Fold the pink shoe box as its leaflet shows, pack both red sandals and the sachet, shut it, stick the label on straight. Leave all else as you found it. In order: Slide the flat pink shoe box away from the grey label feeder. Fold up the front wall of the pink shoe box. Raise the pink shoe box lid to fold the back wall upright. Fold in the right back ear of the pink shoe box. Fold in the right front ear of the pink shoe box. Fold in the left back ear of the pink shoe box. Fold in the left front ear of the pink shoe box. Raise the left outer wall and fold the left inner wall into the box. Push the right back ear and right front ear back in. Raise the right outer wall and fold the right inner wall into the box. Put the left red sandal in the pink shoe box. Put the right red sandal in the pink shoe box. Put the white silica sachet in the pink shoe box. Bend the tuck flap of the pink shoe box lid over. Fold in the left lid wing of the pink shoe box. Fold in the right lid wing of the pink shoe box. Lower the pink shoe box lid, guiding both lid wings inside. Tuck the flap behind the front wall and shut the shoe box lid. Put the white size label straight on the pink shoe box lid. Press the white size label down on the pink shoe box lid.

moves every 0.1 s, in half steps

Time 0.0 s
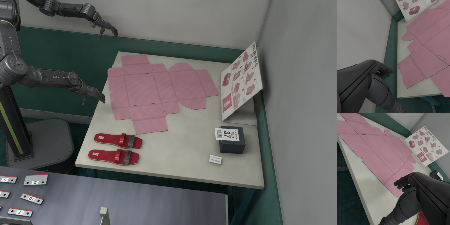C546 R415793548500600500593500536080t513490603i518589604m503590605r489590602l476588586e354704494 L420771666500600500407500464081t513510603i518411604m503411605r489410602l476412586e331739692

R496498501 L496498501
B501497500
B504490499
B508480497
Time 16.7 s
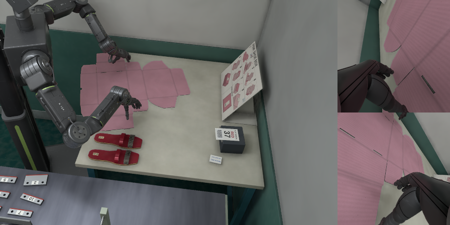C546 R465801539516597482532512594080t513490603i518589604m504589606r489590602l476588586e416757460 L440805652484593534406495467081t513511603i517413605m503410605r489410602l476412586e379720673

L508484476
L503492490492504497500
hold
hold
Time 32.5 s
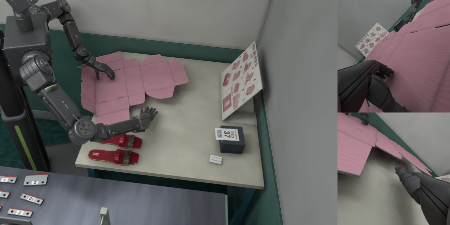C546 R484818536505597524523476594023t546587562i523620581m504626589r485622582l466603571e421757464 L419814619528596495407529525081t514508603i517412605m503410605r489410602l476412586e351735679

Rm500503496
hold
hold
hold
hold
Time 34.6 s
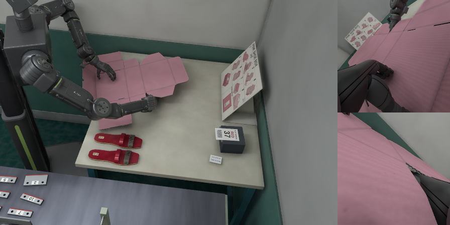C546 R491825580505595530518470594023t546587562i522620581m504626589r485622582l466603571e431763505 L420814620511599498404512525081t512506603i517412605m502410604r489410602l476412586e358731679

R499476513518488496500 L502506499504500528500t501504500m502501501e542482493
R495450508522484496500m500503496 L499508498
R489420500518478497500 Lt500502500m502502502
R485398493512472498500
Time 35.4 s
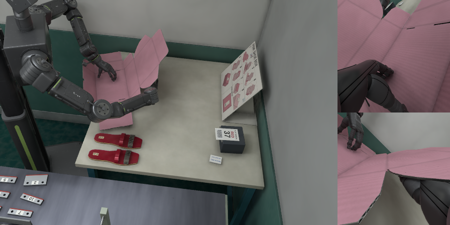C546 R485802581499592540494460592023t545587563i522620581m504626589r485622582l466603571e434758495 L420813620502600500403502525081t512511603i517412605m503410604r489410602l476412586e362728679

R420402475477478500500 Lm502502503
R408412473477484500500t501501498m500499500
R398430474480488499500t505500498m500503496 L497508499
R390448475485492499500t506499498
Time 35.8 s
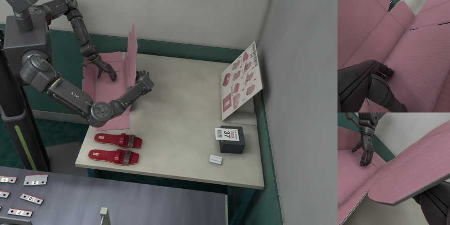C546 R472787576496596528485472595021t543589563i522620581m504625591r485622582l466603571e436751483 L420814620501600500403501525081t512511603i517412605m505411606r489410602l476412586e362728678

R391466477 Lm500500501
R393482478496494501500e480488441
R399496481t504498500m500499500 Lm499500501
R415502483501494502500t504498500m500502497
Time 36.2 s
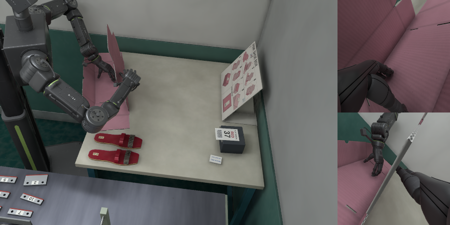C546 R456783572496597524482476595022t546588562i522620581m504626590r485622582l466603571e433749473 L420814620501600500403501525081t512511603i517412605m505411606r489410602l476412586e362728678

R475498497501498502500 Lm499499500
R544492509t503499500 Lm499499500
R602492521504504500500t503499500 Lm499499500
R632500527507504502500t503499500
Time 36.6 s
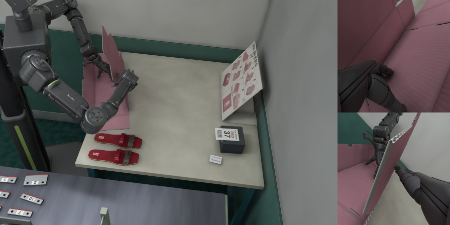C546 R457783573495597524482475595023t548587562i522620581m504626590r485622582l466603571e433749474 L420814620501600500403501525081t512511603i517412605m504411605r489410602l476412586e363728678

R637514529513506501500
R635528530518508502500t502499501
R626544529522512500500t500499501 Lm498499500
R614556530522516500500t499500501 L498504501m498498500
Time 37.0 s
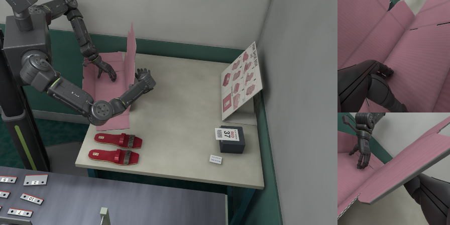C546 R478786578494594532486467593024t550586562i522620581m504626589r485622582l466603571e437752488 L420814620501600500403501525081t512511603i517412605m504411605r489410602l476412586e363728678

R593558525519518499500 L496486501499500498500
R570552521515518499500t498501500 L498462501497500493500
R543534512 L510428492496496484500
R521518505 L523402483497490480500m501501500
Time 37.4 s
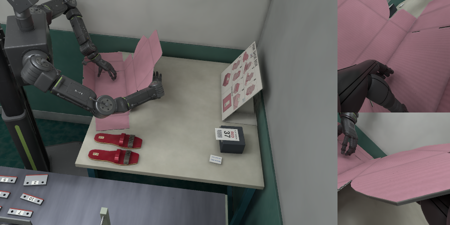C546 R491794582496591541494459591023t548587563i522620581m504626589r485622582l466603571e437755500 L420810620504600499403504525081t512511603i517412605m502409605r489410602l476412586e360727679

R508506499501504497500 L548394469497482482500
Rt499500500 L570396459499476485500
L586400450500474489500
L594402448501472491500e602478466
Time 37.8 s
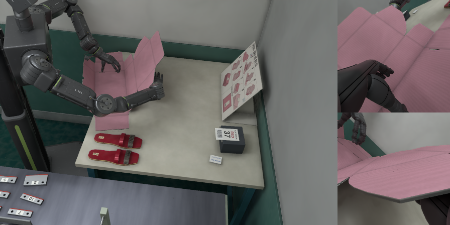C546 R492795582497591541495458591023t547587563i522620581m504626589r485622582l466603571e437755501 L430794615513599499402513514081t512510603i517412605m503410605r489410602l476412586e365724678

L593402446501470491500e610472456
L593402446501470491500e613456449
L591402446500470489500e610454439
L593400446500470489500
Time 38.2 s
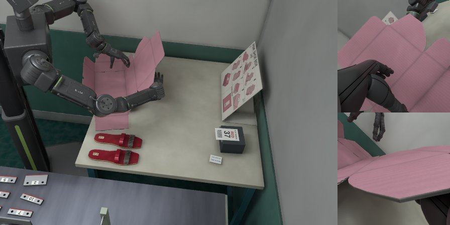C546 R493795582498591541495458591023t547587563i522620581m504626589r485622582l466603571e437755501 L445779607517599501401517498081t512510603i517412605m503410605r489410602l476412586e382719671

Re501498504 L593402446501470491500e597442429
L593402446499470492500e593418418
L593402446501472491500e585392408
L592404450501472491500e573378398
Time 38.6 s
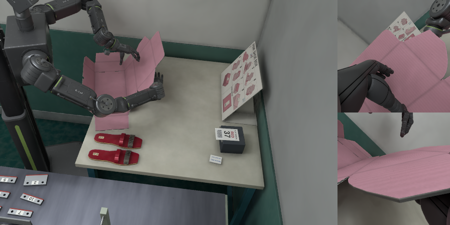C546 R493795582498591541495459591023t547587563i522620581m504626589r485622582l466603571e437755501 L460764598521598504404521482081t512510603i517412605m503410605r489410602l476412586e397707659

Rm500499500 L598408461501476491500e557392402
Rm500503496 L603412474502480493500e543424415
L612422490500486494500e533454430
L619430504
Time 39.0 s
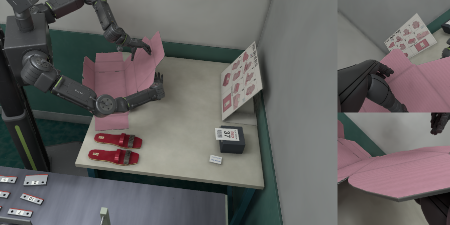C546 R493795582498591542495458591023t547587563i522620581m504626590r485622582l466603571e437755501 L477750593523597508407525471081t512510603i517412605m503410605r489410602l476412586e405693645

L625438515
Rm500499500 L621444521
Rm500502497 L588460518
L550476513
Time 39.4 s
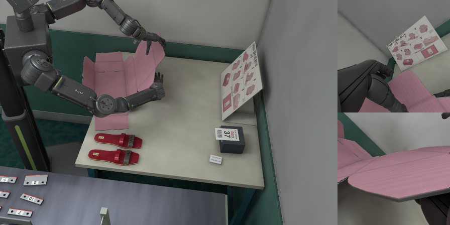C546 R493795582498591542495458591022t547587563i522620581m504625591r485622582l466603571e437755501 L496741595524597508408525469081t512510603i517412605m503410605r489410602l476412586e409692638

hold
hold
R496498501
hold
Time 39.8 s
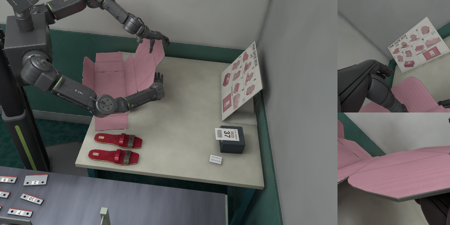C546 R493795582498591542495458591023t547587563i522620581m504626590r485622582l466603571e437755500 L498740596524597508408526470081t512510603i517412605m503410605r489410602l476412586e409693637

hold
hold
L496500501
hold
R496498501 L496500501
L496500501
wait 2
L514518497500502500500
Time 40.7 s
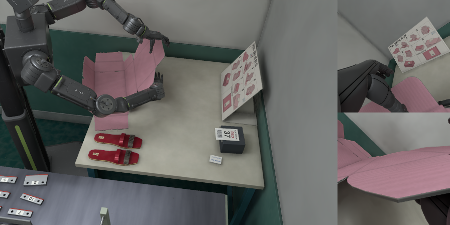C546 R493795582497591542495458591023t547587563i522620581m504626589r485622582l466603571e437755501 L498740596525597508408526470081t512510603i517412605m503410605r489410602l476412586e409693637

L529538493500504500500e518526474
L531560492500506500500
L521568494
L501562497
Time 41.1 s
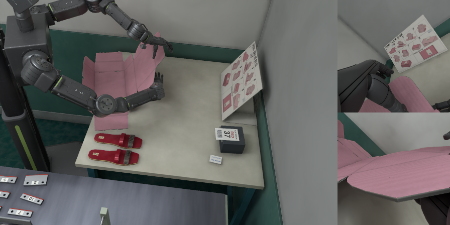C546 R493796582497591542495458591023t547587563i522620581m504626589r485622582l466603571e437755501 L503749595524597507407525472081t512510603i517412605m503410605r489410602l476412586e412697634

L484546497
L466520496
Rm500499500 L456500495
Rm500503496 L463490497
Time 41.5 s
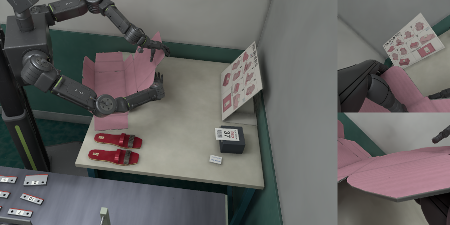C546 R493795582497591542495458591022t547587563i522620581m504625591r485622582l466603571e437755501 L499753594525597507407526472081t512510603i517412605m503410605r489410602l476412586e412700636

hold
L489496500
hold
Rm500499500
Rm500502497 Li501498499
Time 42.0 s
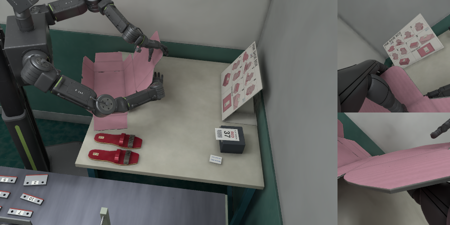C546 R493795582498591541495458591023t547587563i522620581m504626590r485622582l466603571e437755501 L497752594525597507407526472081t512510603i517412605m503410605r489410602l476412585e411699637

hold
hold
R496498500
R497494475494504500500 L491494499t500493501i500499500m500506500r500506500
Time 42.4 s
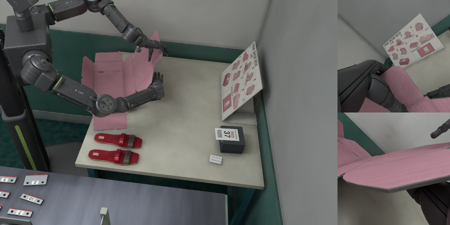C546 R493795582498591541495458591023t547587563i522620581m504626590r485622582l466603571e437755501 L497752594525597507407526472081t512510603i518413605m503410605r489410602l476412585e411699637

R502490431485512499500e500488432 L482484498t500487501i499500500m500511500r500511500e496484501
R504484387477518500500e495476395 L476476498m500512500r500512500
R503480360472522500500 L473472497m500512500r500511500
R499476351471522502500 L478474498t501494501m500505500r500505500
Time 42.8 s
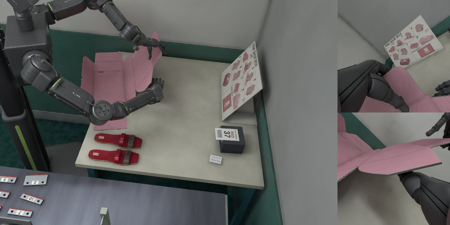C546 R494793565501595530504469595023t547587563i522620581m504626589r485622582l466603571e437752487 L494749594525597507407526472065t512496607i517413605m503425605r490425602l476412586e410696638

R497474349467522504500 L483480500t500499499i500501500m500501500r500501500
R492474353468520506500 L488482502501500502500t500498500i500509502m500503500r500501500
R483474363468520506500 L490486502t501478499i500520502m500510499r500502500l500501501
R460478383472518504500 L490488502t503460492i500528500m500515498l500502501
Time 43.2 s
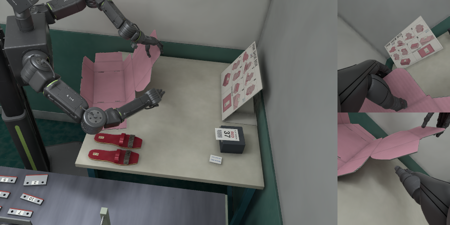C546 R493790542502599514516486598023t547587563i522620581m504626589r485622582l466603571e433745469 L492746594524597507407525472041t513483606i517427607m503432605r490426602l477413586e409694639

R429482409476518505500e456454406 L492490501t503461488i500524498m500513497r500503500l500502501
R396488439481516505500e446454407 Lt499517500i500499498m500497501r500505500l500510504
R369494464484516504500 Lt498534504i501487499m500488502r500501500l500512505
R351498479487516505500 L499496503t498535503i501485499r500499500
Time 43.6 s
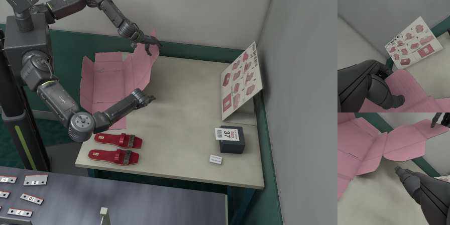C546 R478788531501600503525497597023t547587563i522620581m504626589r485622582l466603571e425738454 L492745594524597507407525473045t513488605i518430605m503431605r490429602l477423591e408693639

R342500489489516504500 Lt500513500i500494500
R339500492491516505500 L501496502t500502500
R337500493491516505500 Lt500498500i500502500r500499500l500502501
R363500494491512505500 Lt500498500l500502501
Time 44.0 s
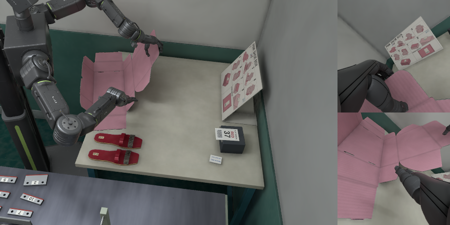C546 R453788529499600497534503594023t547587563i522620581m504626589r485622582l466603571e415732444 L492745594524597507407525473054t512494604i518428605m503428605r490428602l477425592e408693639

R409498498m500499500 Li500501500
Rm500503496 Ll500503501
L499500503
R494500502
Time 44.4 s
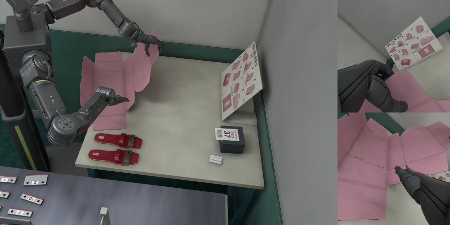C546 R445788529498600495536505593023t547587563i522620581m504626589r485622582l466603571e412729441 L492745594524597507407525473053t513494604i518428605m503428605r489428602l477426592e408693639

R496500501500500500500 Ll501503500
Rm500499500
Rm500502497 Ll500500499
hold
Ll499500500
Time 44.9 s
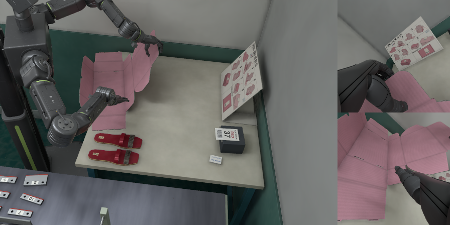C546 R445788528498600495536505593023t547587563i522620581m504626590r485622582l466603571e412729441 L492745594524597507407525473053t513494604i518428605m503428605r489428602l477427591e408693639

Ll500500501
R499500503
Ll500499500
Ll499498499
Ll499500500
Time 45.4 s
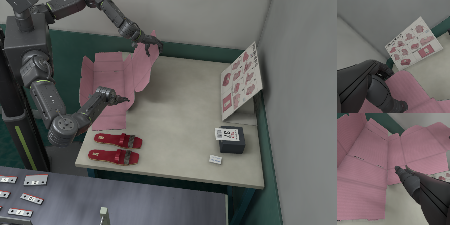C546 R445789529498600495536505593023t547587563i522620581m504626589r485622582l466603571e412730441 L492745594524597507407525473053t513494604i518428605m503428605r489428602l477426592e408693639

Ll499499500
hold
Ll499498499
hold
Rt512493502i499499501m500502497
Rt525469515i498496504m500501498r501498501l501500500 Ll500499500
Rt518439528i496492507m499492502r502496503l503501500
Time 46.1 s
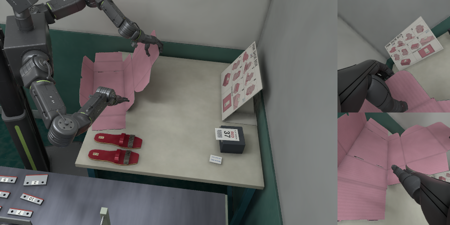C546 R445789529498600495536505593031t559578566i522619583m504625590r485621582l466603571e412730441 L492745594524597507407525473053t513494604i518428605m503428605r489428602l477426592e408693639

Rt488417532i496492507m499489501r504492505l505502499 Ll499499499
Rt449414515i497494504m500488500r504492504l506502498 Ll499499499
Rt447440499i499497502m500496497l505501499 Ll500501500
Rt467468490m500497499
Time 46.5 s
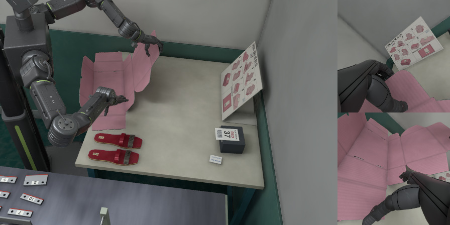C546 R445789529498600495536505593080t527481597i518610590m503613591r490612588l473605570e412730441 L492745594524597507407525473053t513494604i518428605m503428605r489428602l477425591e408693639

Rt487488492
Rt495496495
R496500501t497499498i500498501m500498501r500499501l501500500
R485508529498506501500t498506505i500493506m500492506r500493506l502495506
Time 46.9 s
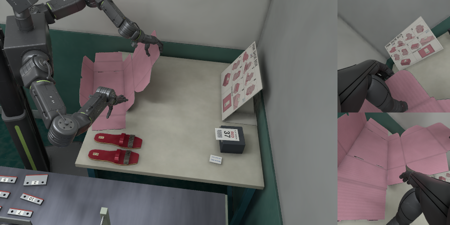C546 R445789529498600495536505593080t513469589i518610590m503611591r490611588l474605570e412730441 L492745594524597507407525473053t513494604i518428605m503428605r490427602l477425591e408693639

R470522569496516501500t499511509i500488509m500487509r500488509l502491510
R455532607496524501500t500511508i500488509m500488509r500487509l502491509
R447538627496530501500i500487508m500488508r500487508l501489509 Ll500502501
R445540632496532501500t500504502i500494503m500495503r500495503l500495504e551622620
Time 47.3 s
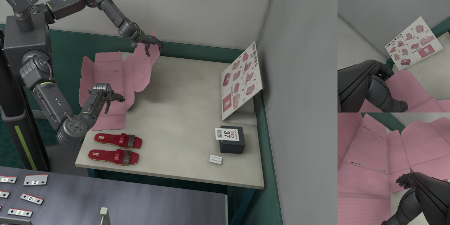C546 R440793541496600493545508589080t513480598i518596601m503597602r490597598l476594581e418742450 L492745594524597507407525473053t513494604i518428605m503428605r490427602l477425592e408693639

R447542631496532501500t500504502i500495503m500495503r500495503l500495504
R454554611496526501500t500505502m500497501
R463570584498520501500t500504502i500499500m500499500 Ll500502500
R477582552498512501500t500508502i500491503m500495501
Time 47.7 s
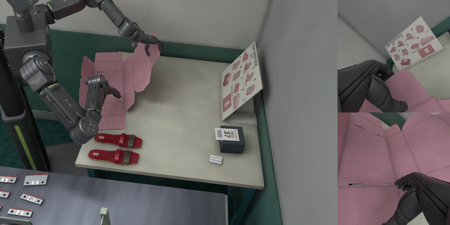C546 R433801559494599492558510581080t513486601i517591603m503592604r490592601l476589585e422759468 L492745594524597507407525473053t513494604i518428605m503428605r490427602l477426592e408693639

R486586525t500498499i500499500m500499500 Ll499501500
R493568509t500503501i500501499
R496542501t500499501i500506498m500502500
hold
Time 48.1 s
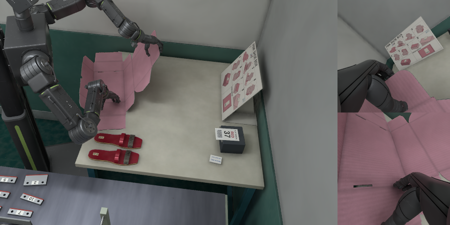C546 R431813562493599492560511579080t512489602i517586605m503590604r490592601l476589585e419765472 L492745594524597507407525473053t513494604i518428605m503428605r490427602l477426592e408693639

hold
hold
hold
Rm500502501 L464486494498502505500t500496500i500504500m500504500r500504500l500501500
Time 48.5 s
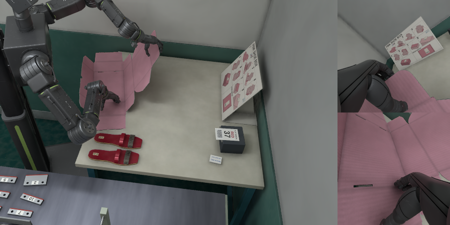C546 R431813563494600493560509579080t512488603i517590604m503590604r490592601l476589585e419765472 L492745594524597507407525473053t513493604i518428605m503428605r490427602l477426592e408693639

L427472489497502508500t500495500i500505500m500505500r500505500
L396458484496504512500t500495500i500505500m500505500r500505500e463444531
Rm500503501 L380454483495502515500t500495500i500505500m500505500r500499500e453416522
L377458486494500517500t500496500i500505500m500505500r500498500e447406513
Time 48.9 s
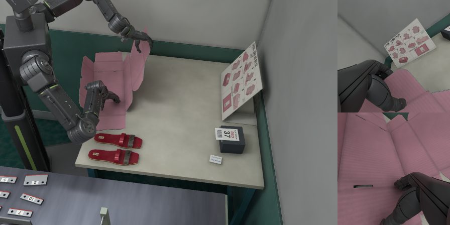C546 R431813563494600493560509579080t512488603i517590604m503590605r490592601l476589585e419765471 L477739591519598505405520474040t513487604i518434605m503435605r489430602l476423591e404686643

Rm501504501 L378466488494500519500t500496500i500499500m500505500l501503501e443410509
L384476492494500519500t500496500i500498500m500505500e443422509
Rm501504500 L387482496496500517500m500505500e447438512
R498508501 L393490500497500516500t500496500m500501500e448442509
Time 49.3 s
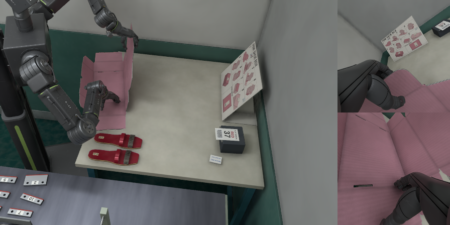C546 R431813562495600493560509579080t512488603i517590604m503590605r490592601l476589585e419765471 L459735589511599502404511474034t513483605i518433605m504440606r489429602l477426592e395673645

L403494503497498514500e452450508
Rm500505500 L430498503t500496500
L460498502498498507500
L484500502500500504500t500497500
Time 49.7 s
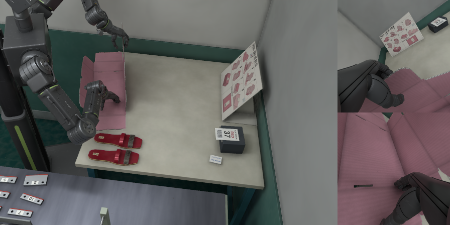C546 R431813563495600493560509579080t512488603i517590604m503590605r490592601l476589585e419765471 L449734589506600501404506473031t513479605i518433605m504438606r489429602l477426592e389667646

Lt500497500
Lt500497500
Rm501506499 Lt500497500
Lt499497500
hold
Rm501507500 Lt500498500
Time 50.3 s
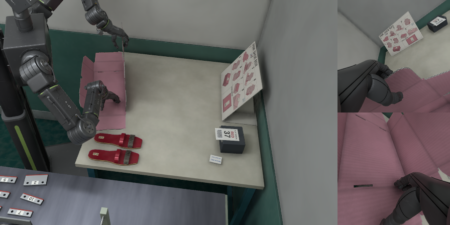C546 R431813563495600493560509579080t512488603i517590604m503590604r490592601l476589585e419765471 L448734589505600501404505473026t512474605i518433605m504438606r489429602l477426592e389667646

Lt500497500
Lt500497500
Rm502507499 Lt500497500
Lt500497500
Rm502508499 Lt500497500
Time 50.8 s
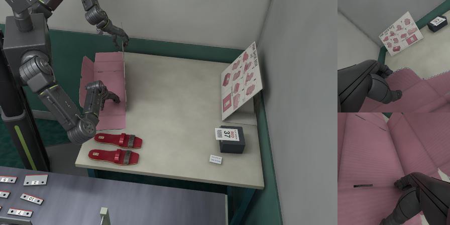C546 R431813562495600493560509579080t512488603i517590604m503590605r490592601l476589585e419765471 L448734589505600501404505473022t513470605i518433605m504438606r489429602l477426592e389667646

Lt500497500
Rm501508499 L500500504t500497500
Lt500497500
Lt500497500
